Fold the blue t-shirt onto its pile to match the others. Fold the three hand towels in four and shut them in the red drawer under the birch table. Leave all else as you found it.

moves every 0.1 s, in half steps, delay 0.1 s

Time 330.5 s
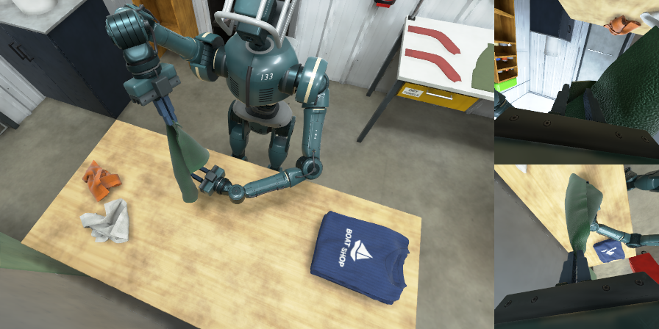C562 R448624348518594470560514579005e415609425 L437717360414500551449500414028e554714359

hold
hold
hold
hold
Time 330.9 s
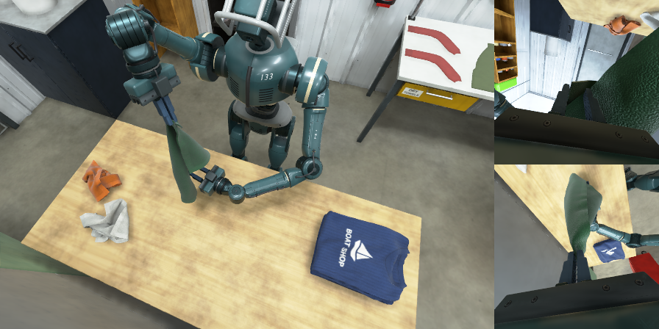C562 R448624348518594470560514579005e415609425 L437717360414500551449500414028e554714359

L504508498502500505504
L508516494506500508509
L509522491508500512500e492532530
L507520492508500512504e486534533
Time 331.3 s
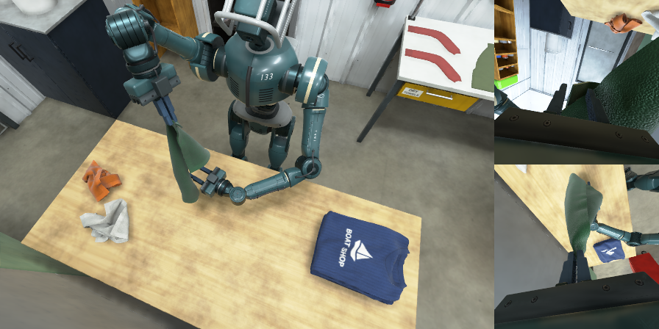C562 R448624348518594470560514579005e415609425 L438719359414495551449500414037e554716361

L508522494508500512500e485532531
L510518493506500513505e486526528
L510520493506500513500e486522526
L508518494508500512500e484520523
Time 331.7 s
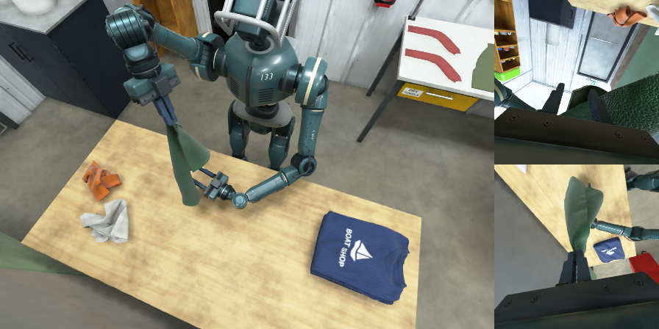C562 R448624348518594470560514579005e415608425 L440723357415485551449500414045e551723367

L505512496e491512515
L502504499
hold
hold
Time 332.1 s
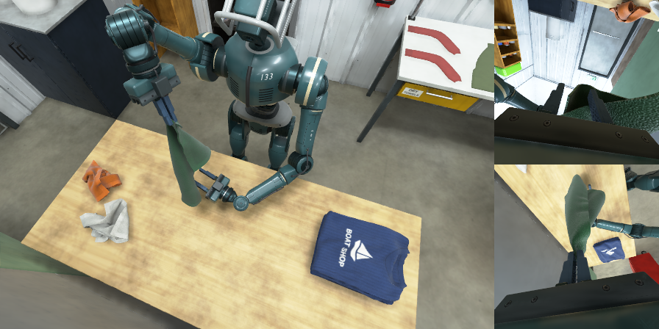C562 R448624348518594470560514579005e415608425 L441725357416480550449500414045e549725370

hold
hold
hold
hold
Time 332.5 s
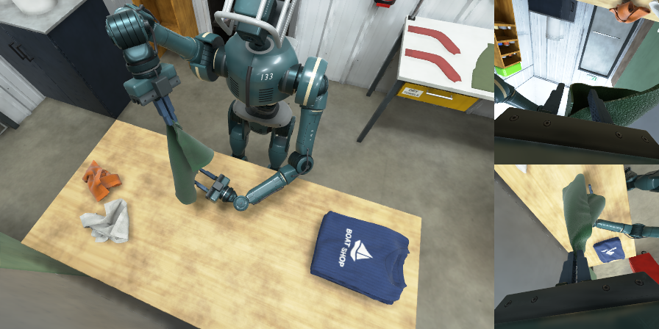C562 R448624348518594470560514579005e415608425 L441725357416480550449500414045e549725370

hold
hold
hold
hold
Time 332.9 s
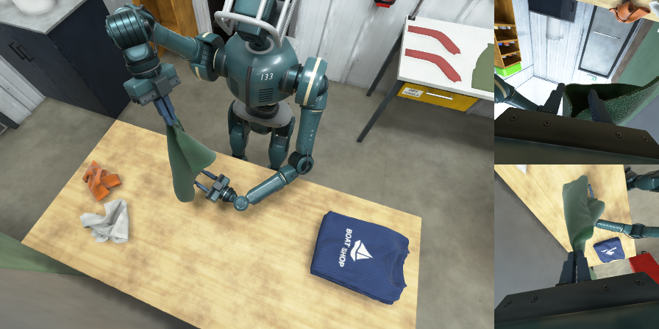C562 R448624348518594470560514579005e415608425 L441725357416480550449500414045e549725370

hold
hold
hold
hold
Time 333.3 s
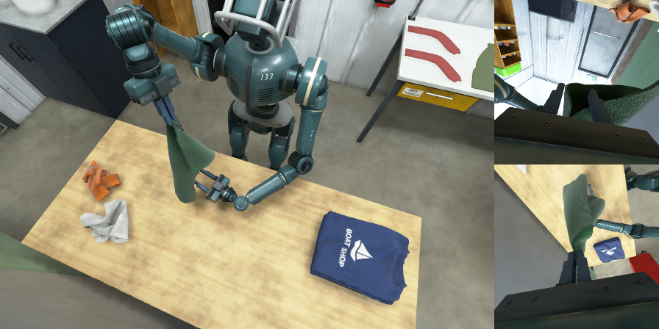C562 R448624348518594470560514579005e415608425 L441725357416480550449500414045e549725370

hold
hold
hold
hold
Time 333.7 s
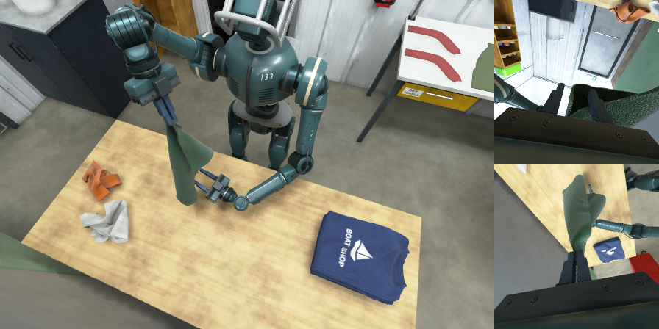C562 R448624348518594470560514579005e415608425 L441725357416480550449500414045e549725370

hold
hold
hold
hold
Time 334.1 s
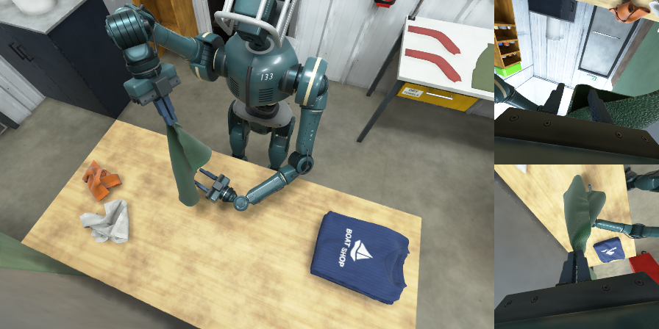C562 R448624348518594470560514579005e415608425 L441725357416480550449500414045e549725370

hold
hold
hold
hold
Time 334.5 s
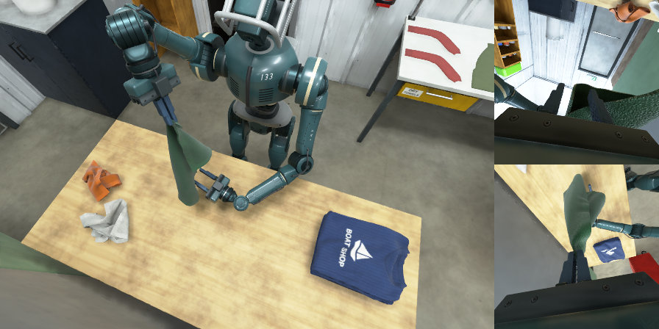C562 R448624348518594470560514579005e415608425 L441725357416480550449500414045e549725370

hold
hold
hold
hold
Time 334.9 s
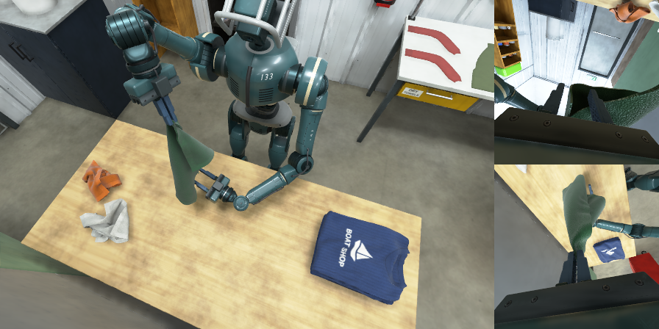C562 R448624348518594470560514579005e415608425 L441725357416480550449500414045e549725370

hold
hold
hold
hold
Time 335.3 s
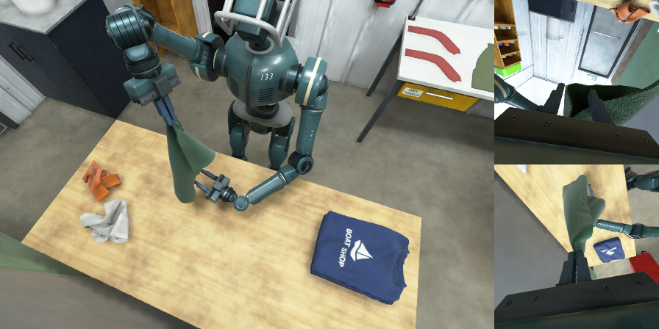C562 R448624348518594470560514579005e415608425 L441725357416480550449500414045e549725370

hold
hold
L497492508502504504496
L495484518502508505495
L497480517502508505500
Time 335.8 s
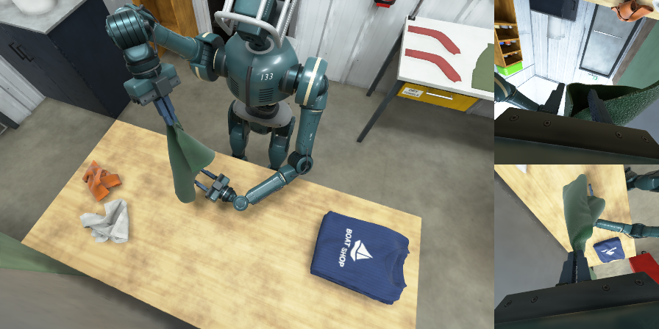C562 R448624348518594470560514579005e415608425 L441724358417478552447500415041e549725371

L498478510502506504500
L498478505
L499476503
L501476502
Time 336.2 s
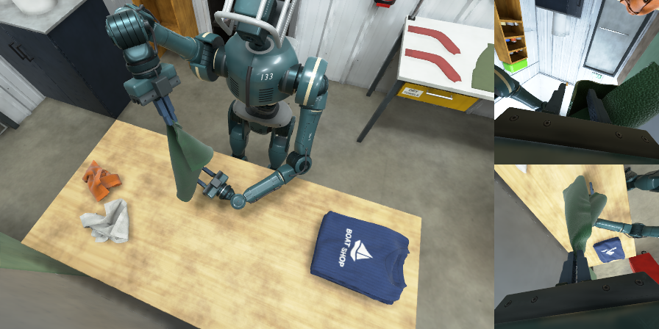C562 R448624348518594470560514579005e415608425 L440720360420476554444500417040e547725370

L500474500
L500484500
L500494500
hold
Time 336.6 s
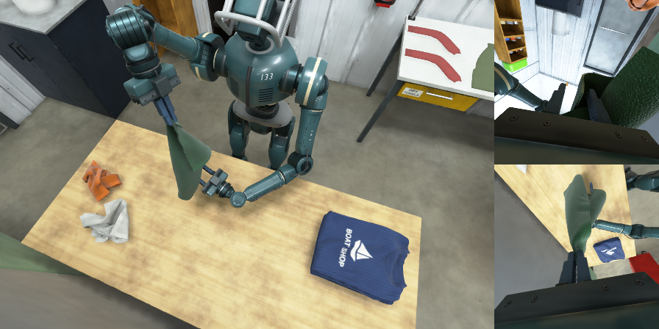C562 R448624348518594470560514579005e415608425 L440716360419476554444500417040e548724369

hold
hold
hold
hold
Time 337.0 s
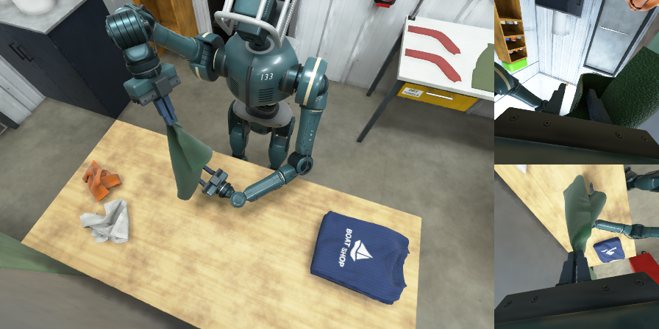C562 R448624348518594470560514579005e415608425 L440716360419476554444500417040e548724369

hold
hold
hold
L498500501500500500488
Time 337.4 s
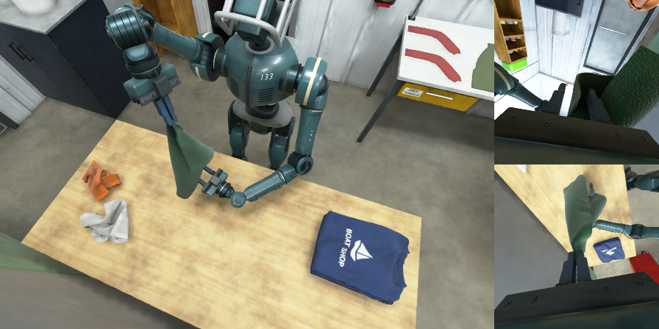C562 R448624348518594470560514579005e415608425 L440716360419476554444500417040e548724369

L496500500500500500475
L496498500
L496498500500500500469
L496498502
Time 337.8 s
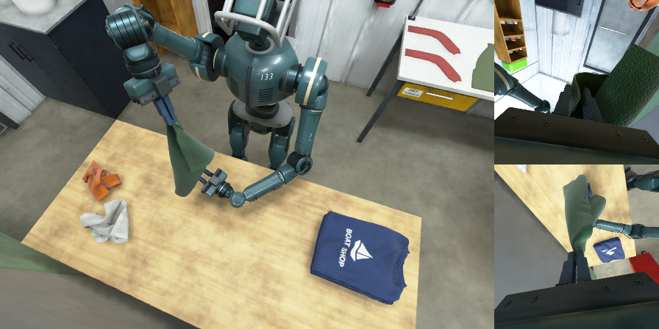C562 R448624348518594470560514579005e415608425 L440715360419476554444500417017e548724369

L496500502
L496500502
hold
hold
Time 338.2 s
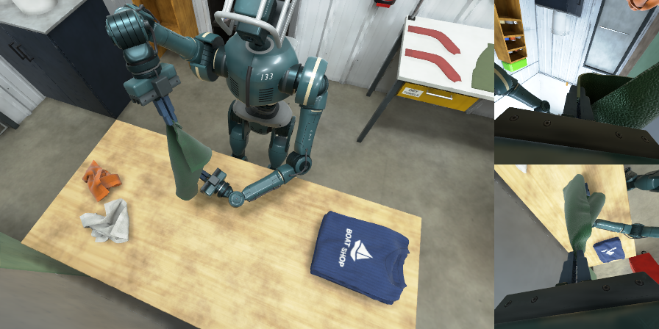C562 R448624348518594470560514579005e415608425 L439715360419476554444500417003e547724370

hold
hold
hold
hold
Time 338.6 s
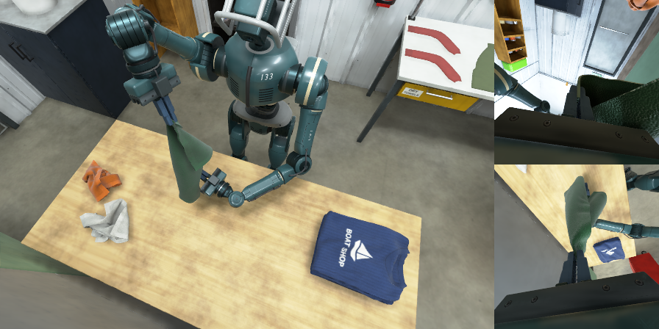C562 R448624348518594470560514579005e415608425 L439715360419476554444500417003e547724370

hold
hold
hold
hold
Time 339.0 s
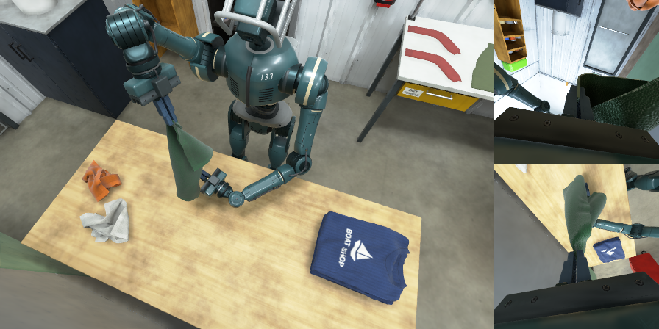C562 R448624348518594470560514579005e415608425 L439715360419476554444500417003e547724369

hold
hold
hold
hold
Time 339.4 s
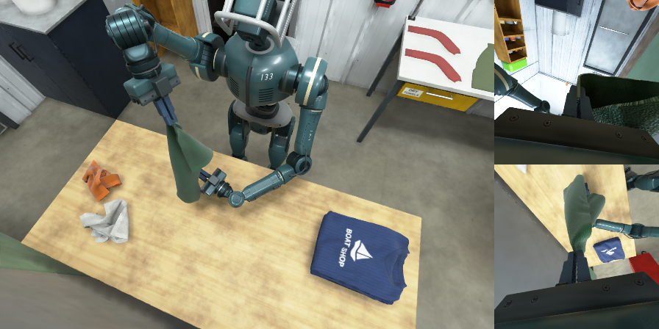C562 R448624348518594470560514579005e415608425 L439715360419476554444500417003e547724369

hold
hold
hold
hold
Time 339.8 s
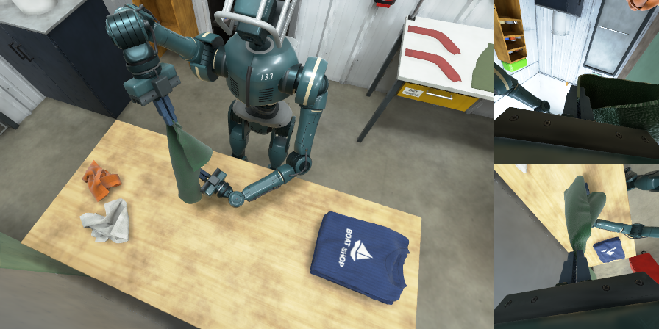C562 R448624348518594470560514579005e415608425 L439715360419476554444500417003e547724369

hold
hold
hold
hold
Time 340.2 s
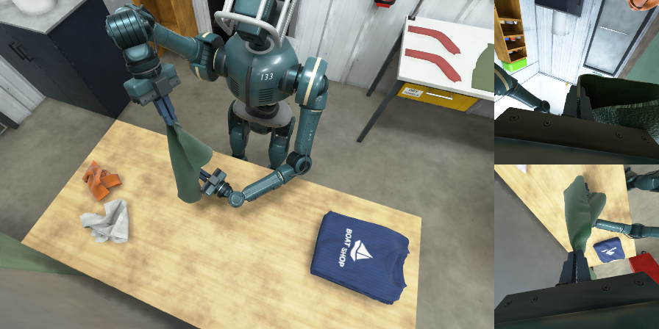C562 R448624348518594470560514579005e415608425 L439715360419476554444500417003e547724369

hold
hold
hold
hold
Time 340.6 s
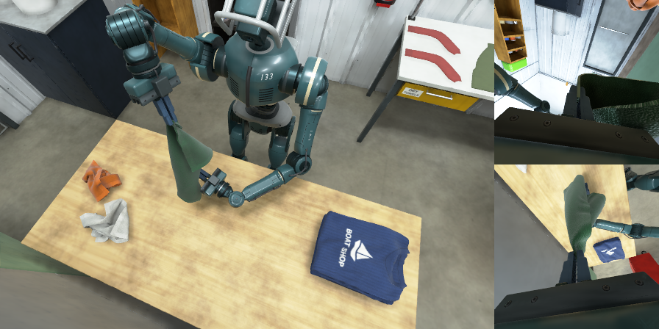C562 R448624348518594470560514579005e415608425 L439715360419476554444500417003e547724369

hold
hold
hold
hold
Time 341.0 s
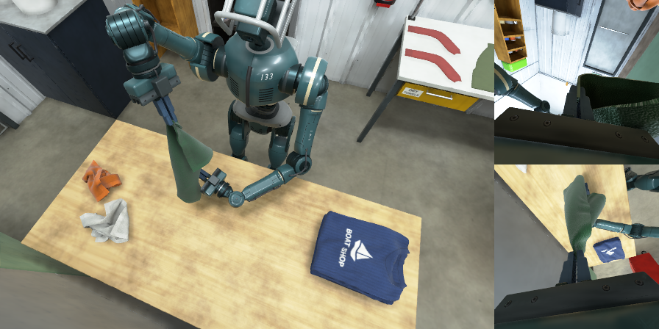C562 R448624348518594470560514579005e415608425 L439715360419476554444500417003e547724369

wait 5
L502500499
R499500503501496502500 L505500498499500498500
R496502506500490504500 L514500496498500496500
R493506508499482507500 L522502495497498493500e532494488
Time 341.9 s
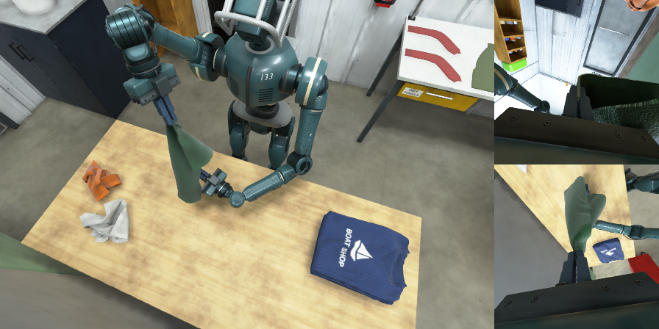C562 R448624348517594470558515580005e415609425 L440715360419477554444500417003e548724369

R490508511499476507500 L528504494493498490500
R489510514500470509500 L535504491492498488500
R487510515499468512500 L539504489492498486500
R487512515499464512500 L542504490492498486500
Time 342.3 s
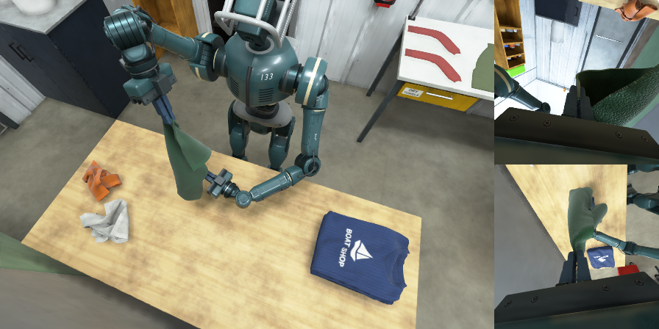C562 R446626350517595472541519589005e412610426 L446716358417486554446500416003e555723367

R486514517499464513500 L542504490492498486500
R485514516499464512500 L539504489492498486500
R487514515499466512500 L539504489492498486500e545476484
R487514515499464512500 L540504491492498486500
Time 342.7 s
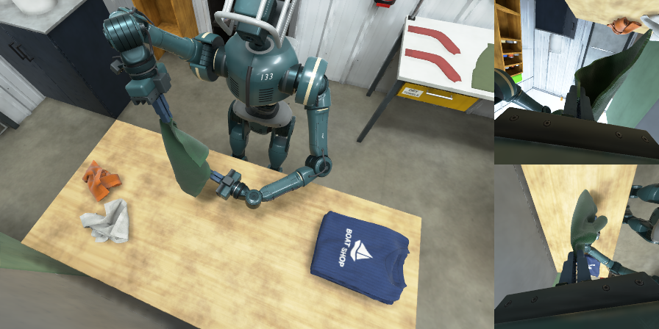C562 R443629354516596475515523596005e408612427 L455717356415498553447501415003e565720364

R490516516497464512500 L540504491492498486500
R489516514497466512500 L540504491492498486500
R489516514499466512500 L537504490489498485500
R489516514500464511500 L537502490491498484500
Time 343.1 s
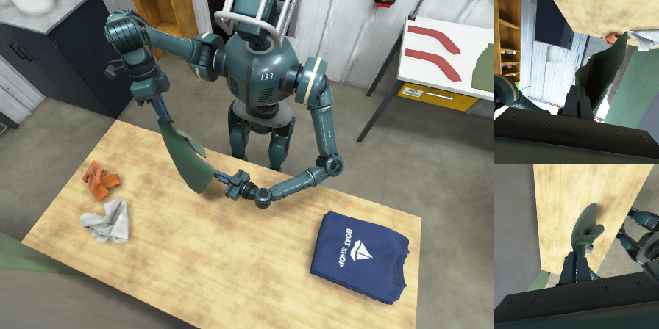C562 R440632357513596476488525596005e404614429 L463718354415510551449501414003e575715362

R489518514500464511500 L537502490492498486500
R489518514500464509500 L540502491492498486500
R489520514500464509500 L538500492492498486500
R489522514500464509500 L538498492491498484500e536464492
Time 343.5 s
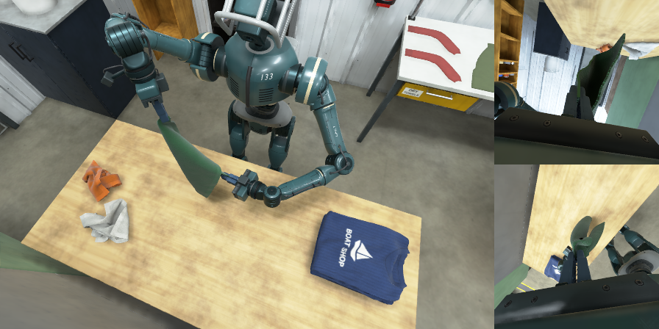C562 R438636359512597479462524589005e401617430 L471718352415522549450500413003e583710361

R489522514500464509500 L538496492493498484500
R491522513500464509500 L538494492493498485500
R491522513500464509500 L536494492492498486500
R491522513500464509500 L536492492491498484500
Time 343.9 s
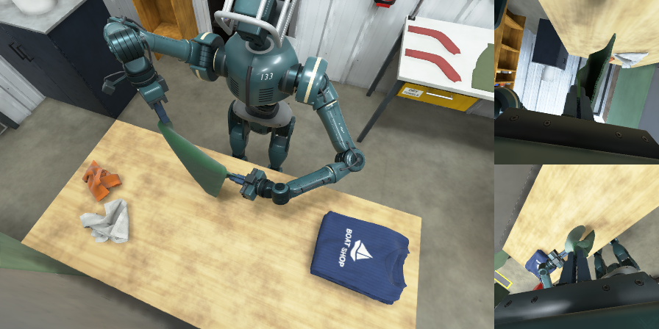C562 R435641362511598482438521576005e397620431 L479717350418534546452501412003e590703360

R491524513500464509500e487510510 L536494492491498484500
R492526510500464509500 L534492493492498486500
R494524511500464509500 L533492491492498486500
R494526511500464509500 L533492491493496485500
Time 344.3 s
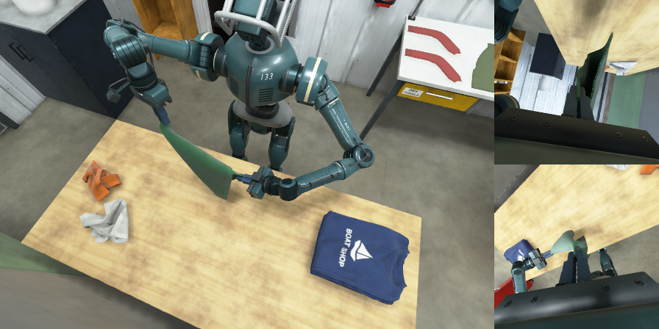C562 R434646365509598484420517557005e394623432 L487715349421546542453500412003e596697360

R496526511499464507500 L532492494493496484500
R496528511501464506500 L531490495493498484500
R496528511501464506500 L532488494493498485500
R498530510501464506500 L532488492493498485500
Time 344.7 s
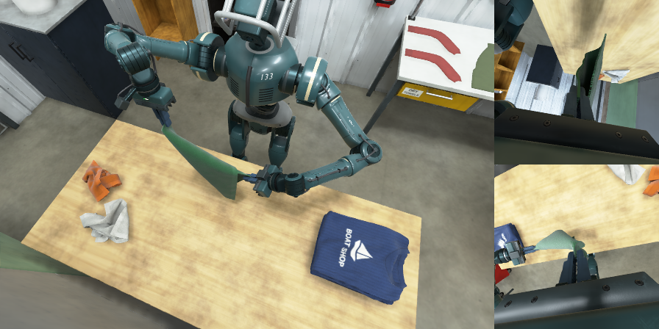C562 R433652367508599486407512534005e391626433 L493713348427557537455500411003e600691360

R499530512501464506500 L531486495492498486500
R499532512501464506500 L531486495491498484500
R498534510501462506500 L530486493493498484500e513472501
R498534510502462505500 L528484494493498484500e511472500
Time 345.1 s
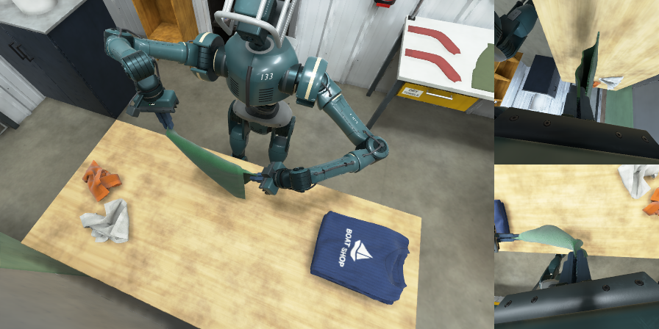C562 R432658369507599488401508508005e389630433 L500711346433567532457500410003e604686361

R498534510502464505500 L528484494493498485500e509476500
R498534510501464506500 L527484497493498485500
R500532509501464506500 L525484497493496485500
R502532510501464506500 L524484496493496484500
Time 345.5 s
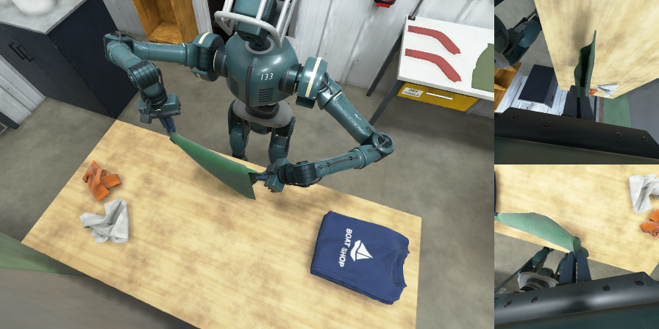C562 R432666371505599491402504481005e387634433 L506707345440575528458500409003e606681361

R501532508501464506500 L523484496493498484500
R503534507502462504500 L521484497493498485500
R504534509503462503500e496512500 L521484497493498485500
R506534508503464503500 L521484497493498485500
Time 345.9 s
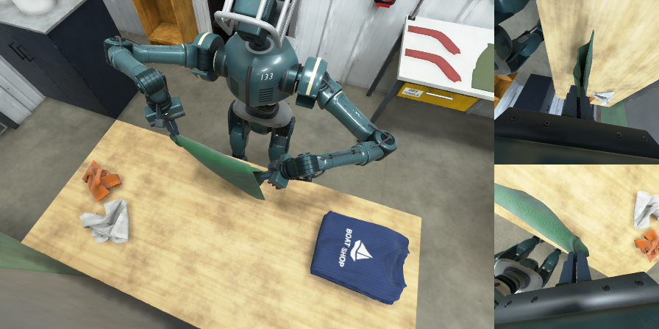C562 R432673373504600493410501455005e385638433 L511704345449583522460500408003e606677360

R506532508502464504500 L520484500493498485500
R507534506502462504500 L520484500493496484500
R509534505502462504500 L519484498493498484500
R510536507503464503500 L519484498495498485500
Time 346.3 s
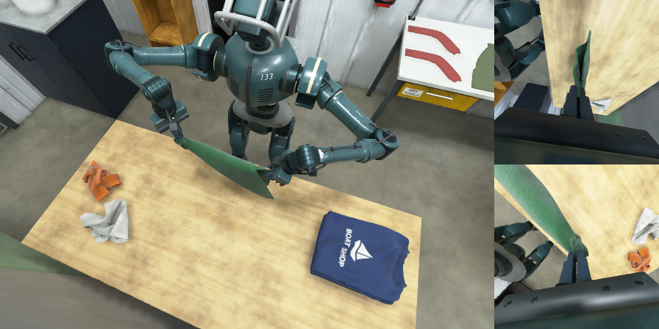C562 R434680374503600496426499433005e384641432 L515700344458589517462500407003e606674359

R510536507503464503500 L517484499495498485500
R511534506502464504500 L517482499493498484500
R512534503502464504500 L515482500493498484500
R512532503501466502500 L513484501494496487500
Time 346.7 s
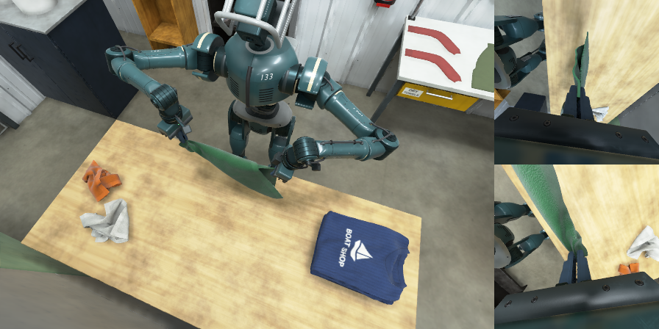C562 R436688375501600498445499416005e384645430 L519697344469594512463500407003e604671358

R511528504503470501500 L511486500495498489500
R508520503501478502500 L506490499496498491500
R505514502501484502500 L504492500499498492500
R503506501
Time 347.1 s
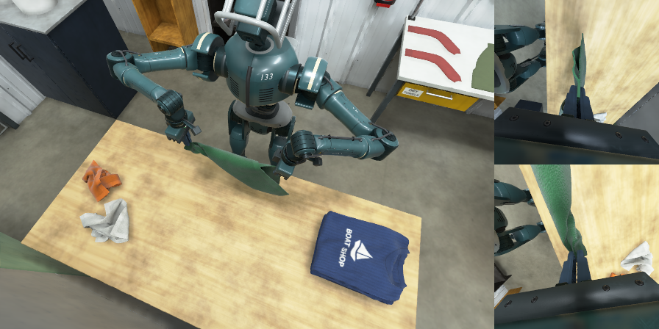C562 R438693376500600499463499407005e384647428 L521694344476597509465500406003e602669356

R500502500e501494502
hold
hold
L500500500
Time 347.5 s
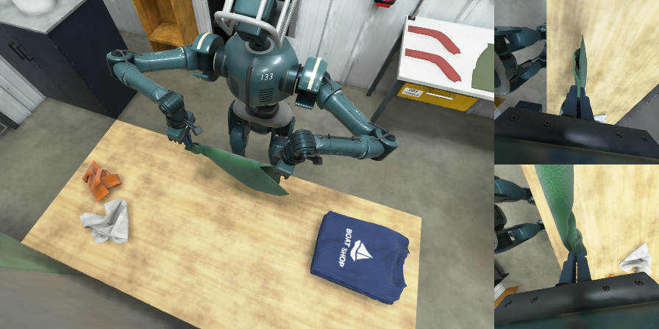C562 R438694376500600499464500407005e384647428 L521694344477597509465500406003e601669356

hold
hold
hold
hold
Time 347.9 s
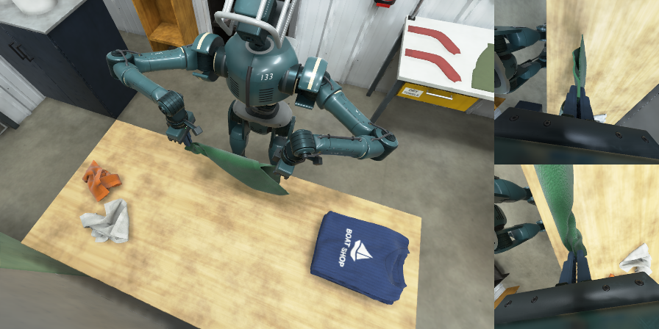C562 R438694376500600499464500407005e384647428 L521694344477597509465500406003e601669356

hold
hold
hold
hold
hold
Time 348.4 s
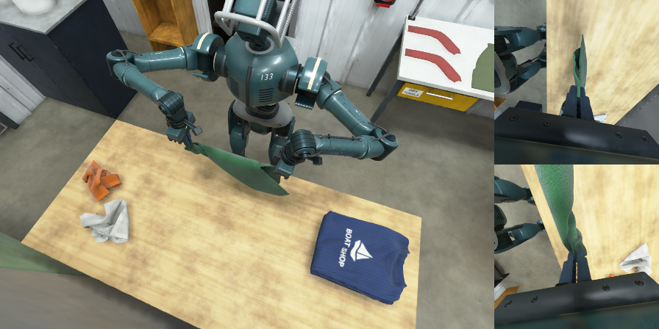C562 R438694376500600499464500407005e384647428 L521694344477597509465500406003e601669356

hold
hold
hold
hold
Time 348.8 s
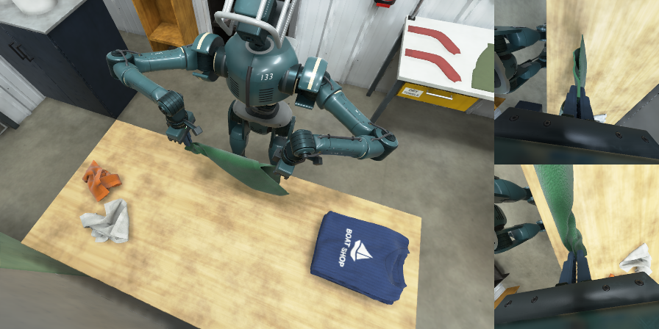C562 R438694376500600499464500407005e384647428 L521694344477597509465500406003e601669356

hold
R501502497498498496500 L499488498498500501500
R500502496497498493500 L497472497497500499500
R499504494496500486500 L491454495
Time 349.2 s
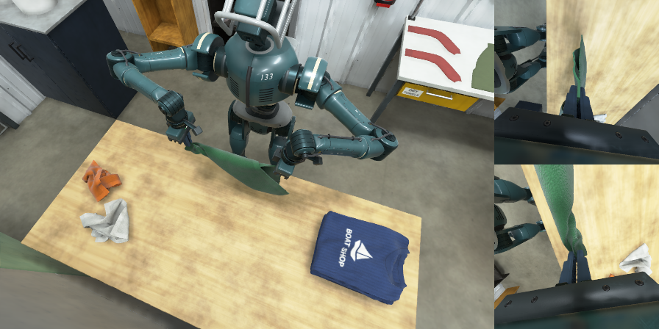C562 R438694375501600499464500407005e384647428 L521693344477597509465500406003e601668356

R501506493494500481500e494510511 L486440493497500499500e473468484
R502508490491500475500 L479428492497500499500e463456482
R503508488488498474500 L477420493497500497500e465442485
R501510487489498472500 L473418493497500497500e465428491
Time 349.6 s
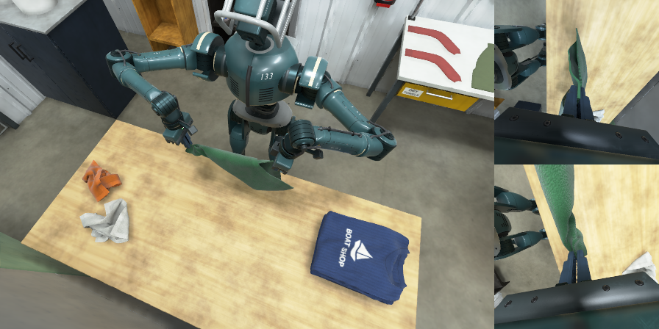C562 R438695374514599495464500407005e381650432 L518681343478597507465499406003e595662352

R502508486489500472500 L470418492e466422498
R503508488489500472500 L468424492496500500500e463428501
R503508488490500474500 L466424493496500500500e460430505
R503508488490500474500 L463426495494500501500e459434507
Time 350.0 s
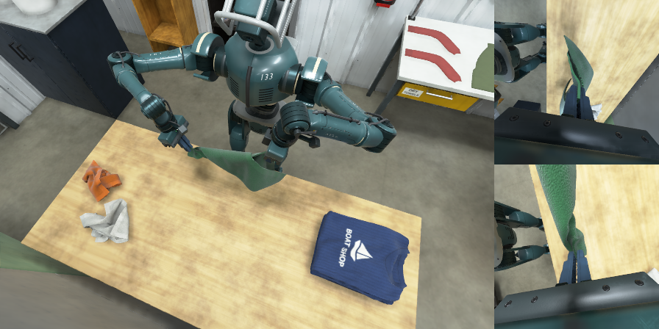C562 R439697371534593487465500406005e378657439 L512664341479598505464497407003e587647351

R507510486490500474500 L457426493492498501500e457434511
R510510484490500474500 L452428495491498504500e454436514
R512508483488500474500 L447430495491498504500e449444514
R514508483488500474500 L446434496491500504500e442450513
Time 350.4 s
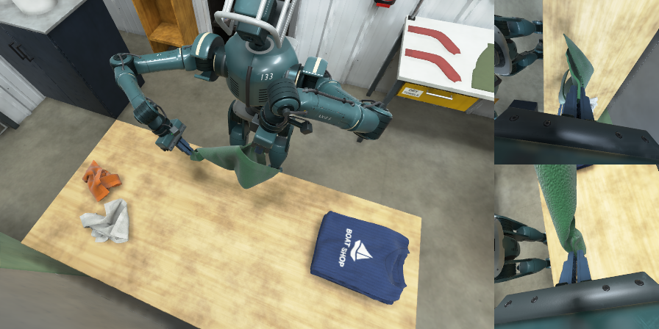C562 R440699368551584481465500406005e376662443 L503648340478598500465492407003e578633353

R516508482490500474500 L442436498491500504500e442444522
R517508484491500475500 L445442499493498503500e445448525
R516506486493500479500 L450450501493498503500e446460522
R512506488494500483500 L461462500
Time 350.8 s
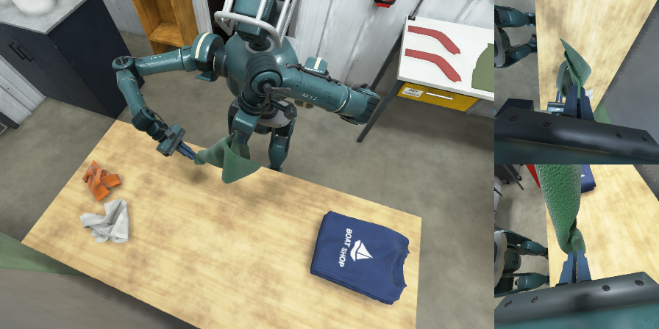C562 R444700364565571475465500406005e375667445 L491635339476597494466486407003e566622357

R507504492495500489500 L473476499496500502500
R505502496498500495500 L487488499
L497496499498500501500
hold
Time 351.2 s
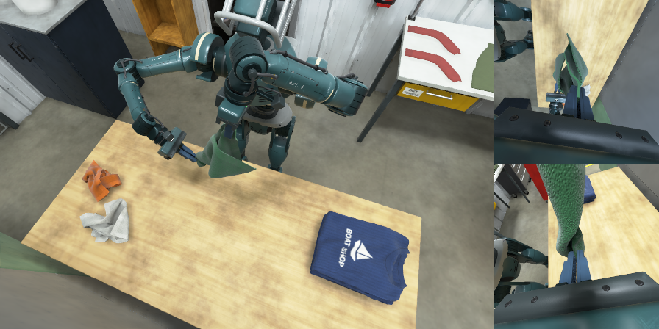C562 R445701362572564473464500407005e375670446 L485629339476597492466484407003e558618360

hold
hold
hold
hold
